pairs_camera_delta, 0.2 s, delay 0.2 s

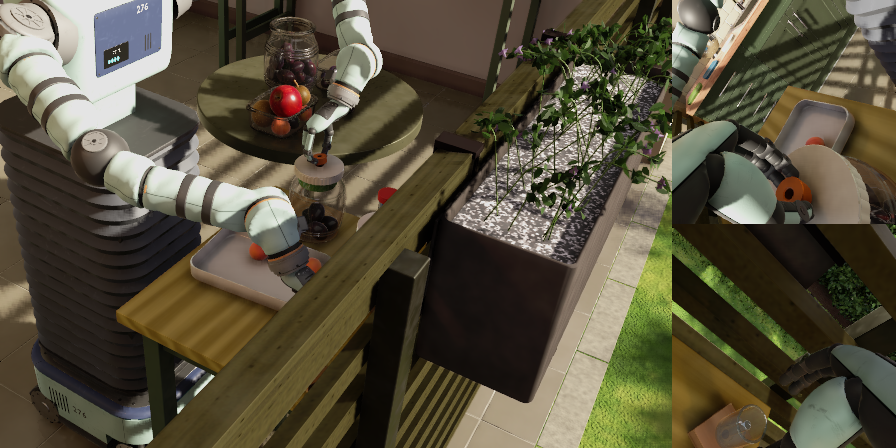R -32 167 1190, -8 81 58, 78 41 -47, 65, tips 13 0 104, 17 78 106, 4 78 105. L -37 -139 1498, -4 84 54, 69 -37 63, 20, tips 13 -21 104, 18 -53 105, 4 -55 104. Base. Camera 939, 8 -81 -58

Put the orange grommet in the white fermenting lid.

R: position x=+0 y=+0 z=+0 grip=+1 thumb thumb_x=+0 thumb_y=+0 thumb_z=+0 index index_x=+0 index_y=+0 index_z=+0 middle middle_x=+0 middle_y=+0 middle_z=+0 | L: position x=+1 y=+2 z=+0 rotation rx=+4.3 ry=-2.2 rz=+3.8 grip=-15 thumb thumb_x=+1 thumb_y=-16 thumb_z=-4 index index_x=+0 index_y=+8 index_z=-3 middle middle_x=+0 middle_y=+8 middle_z=-3 | base forward=+0 left=+0 turn_left=+0.0
